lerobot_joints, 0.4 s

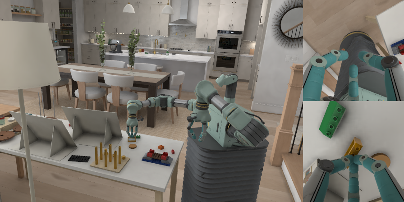R joints 84 50 -84 77 -130 109 87, 563 -378 55, 0 0 -100, 9 100 0, 0, tips 0 -7 147, 6 4 147, -6 4 148. L joints 130 56 -88 118 -105 140 -13, 330 269 342, 0 0 -100, 87 -48 0, 24, tips 0 19 147, 18 -10 147, -18 -10 147. Torso joints 207. Base. Camera 799 1227 833, -22 -93 -29, -98 21 5
{"right_j1.pos": 83.6, "right_j2.pos": 49.7, "right_j3.pos": -84.3, "right_j4.pos": 76.8, "right_j5.pos": -129.7, "right_j6.pos": 109.2, "right_j7.pos": 86.9, "right_grip.pos": 0, "right_thumb_x.pos": 0.0, "right_thumb_y.pos": -7.3, "right_thumb_z.pos": 147.0, "right_index_x.pos": 5.6, "right_index_y.pos": 3.9, "right_index_z.pos": 147.4, "right_middle_x.pos": -6.0, "right_middle_y.pos": 4.3, "right_middle_z.pos": 147.5, "left_j1.pos": 130.3, "left_j2.pos": 55.9, "left_j3.pos": -87.6, "left_j4.pos": 118.3, "left_j5.pos": -105.4, "left_j6.pos": 139.9, "left_j7.pos": -13.2, "left_grip.pos": 17, "left_thumb_x.pos": 0.0, "left_thumb_y.pos": 19.5, "left_thumb_z.pos": 147.0, "left_index_x.pos": 17.6, "left_index_y.pos": -10.0, "left_index_z.pos": 147.0, "left_middle_x.pos": -17.5, "left_middle_y.pos": -10.1, "left_middle_z.pos": 146.6, "t1.pos": 207.0, "forward.pos": 0.0, "left.pos": 0.0, "turn_left.pos": 0.0}

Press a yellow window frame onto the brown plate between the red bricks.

{"right_j1.pos": 86.6, "right_j2.pos": 50.2, "right_j3.pos": -83.0, "right_j4.pos": 88.6, "right_j5.pos": -130.5, "right_j6.pos": 115.5, "right_j7.pos": 98.6, "right_grip.pos": 0, "right_thumb_x.pos": 0.0, "right_thumb_y.pos": -0.3, "right_thumb_z.pos": 142.9, "right_index_x.pos": -3.4, "right_index_y.pos": -2.1, "right_index_z.pos": 141.4, "right_middle_x.pos": 4.0, "right_middle_y.pos": -1.7, "right_middle_z.pos": 141.5, "left_j1.pos": 130.3, "left_j2.pos": 55.9, "left_j3.pos": -87.6, "left_j4.pos": 118.4, "left_j5.pos": -105.4, "left_j6.pos": 139.9, "left_j7.pos": -13.2, "left_grip.pos": 17, "left_thumb_x.pos": 0.0, "left_thumb_y.pos": 19.4, "left_thumb_z.pos": 147.0, "left_index_x.pos": 17.6, "left_index_y.pos": -9.8, "left_index_z.pos": 147.0, "left_middle_x.pos": -17.8, "left_middle_y.pos": -10.3, "left_middle_z.pos": 146.7, "t1.pos": 207.0, "forward.pos": 0.0, "left.pos": 0.0, "turn_left.pos": 0.0}
